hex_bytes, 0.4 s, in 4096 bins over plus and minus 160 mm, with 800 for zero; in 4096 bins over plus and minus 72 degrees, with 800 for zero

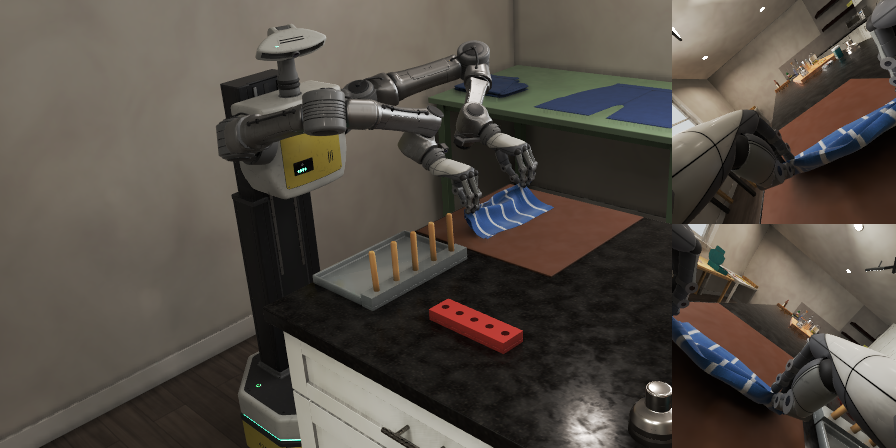R 268 808 1864, 25 93 -28, 62 -37 -69, 0, tips 16 35 134, 25 49 134, 7 52 135, -11 52 132. L 419 808 1999, 25 93 -28, -62 37 69, 1, tips 17 -44 134, 24 -60 135, 7 -62 135, -12 -55 131. Base. Camera 1791, -4 40 91, 99 11 0

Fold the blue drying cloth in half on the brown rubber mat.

8025668AF81A7FC809FFF8008008008008008008008008008008008007FDA8B8B77DF8017FEFF7800800800800800800800800800800800800800800800
